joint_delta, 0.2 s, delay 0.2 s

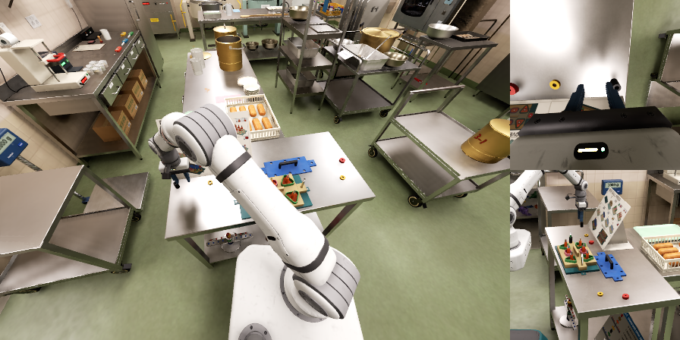R joints -53 50 80 0 51 38, 445 509 81, 0 0 -100, -25 97 0, 40. Torso joints 560. Camera -1 154 735, 62 3 -78, 5 -100 0

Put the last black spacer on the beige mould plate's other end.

R479578362501556520500
